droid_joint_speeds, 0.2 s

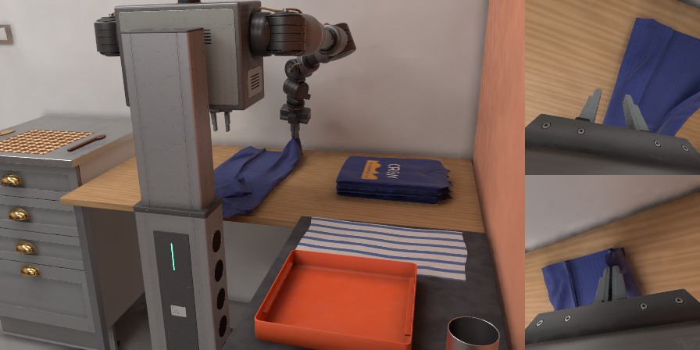R joints 83 15 -114 73 -48 -12 -28, 651 -128 96, 32 11 -94, -4 -99 -13, 2. L joints 88 17 -108 96 -71 -10 -10, 526 133 142, 10 1 -99, 3 -100 0, 39. Torso joints 841. Base. Camera -1286 -639 628, 89 30 -33, 31 -95 -4

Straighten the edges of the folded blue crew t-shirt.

[-0.08, -0.36, -0.04, -0.37, -0.13, -0.02, 0.04, 1.00, 0.00, 0.00, 0.00, 0.00, 0.00, 0.00, 0.00, 0.64, 0.000, 0.000, 0.000, 0.00]
